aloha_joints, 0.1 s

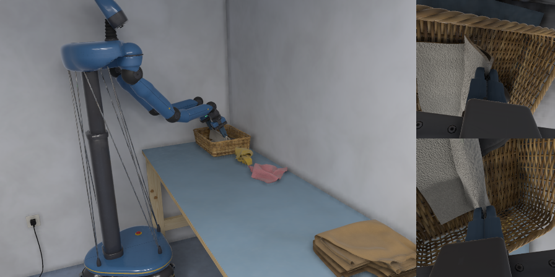R joints -19 37 58 -9 -73 -67, 705 -32 119, 41 -2 -91, 91 -4 41, 4. L joints 0 32 66 1 -74 87, 716 212 118, 41 -2 -91, 91 -4 41, 5. Torso joints 757. Base. Camera -343 -2194 788, 38 88 -28, 91 -41 -5
[0.001, 0.559, 1.157, 0.020, -1.291, 1.519, 0.06, -0.339, 0.640, 1.019, -0.164, -1.271, -1.167, 0.05, 0.757, 0.000, 0.000, 0.000]

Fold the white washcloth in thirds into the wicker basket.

[0.002, 0.567, 1.138, 0.023, -1.288, 1.519, 0.07, -0.340, 0.642, 1.012, -0.164, -1.270, -1.166, 0.00, 0.757, 0.000, 0.000, 0.000]
